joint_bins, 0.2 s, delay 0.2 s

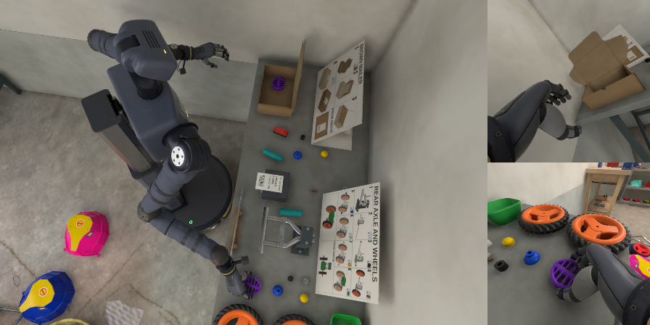R joints -44 0 62 107 11 -42 87, 59 -663 14, 50 -28 -82, -49 -87 -1, 39, tips 15 10 124, 15 85 125, 6 43 68, -9 40 60, -21 40 54. L joints -45 56 8 132 -37 -10 82, 408 271 155, 60 -23 -77, -71 28 -64, 60, tips 15 -9 125, 21 -84 125, 4 -84 125, -12 -85 122, -28 -87 109. Torso joints 714. Base. Camera 40 -637 1386, 17 31 -94, 88 -48 0

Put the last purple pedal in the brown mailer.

120 128 131 139 135 121 130 64 128 128 128 128 128 128 128 128 128 128 128 128 128 128 128 128 128 128 128 128 128 128 160 128 128 128 128 128 128 128 128 128 128 128 128 128 128 128 128 128 128 128
